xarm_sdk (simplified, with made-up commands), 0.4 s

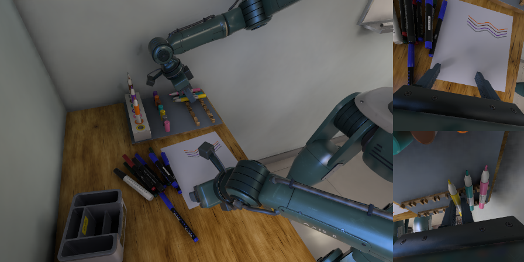R 315 -495 36, -46 5 -88, -12 -99 1, 13. L 429 -151 16, -1 -51 -86, -100 2 0, 80. Base. Camera 603 86 501, -34 -63 -70, -89 45 4
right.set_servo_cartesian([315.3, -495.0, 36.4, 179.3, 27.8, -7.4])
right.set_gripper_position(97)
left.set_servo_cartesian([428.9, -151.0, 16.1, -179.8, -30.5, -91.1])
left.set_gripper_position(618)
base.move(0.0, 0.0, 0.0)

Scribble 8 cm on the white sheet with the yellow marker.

right.set_servo_cartesian([313.3, -434.1, 74.5, 190.2, 29.7, -18.8])
right.set_gripper_position(0)
left.set_servo_cartesian([428.0, -150.0, 9.1, -179.7, -30.0, -91.2])
base.move(-0.2, -0.1, 0.0)
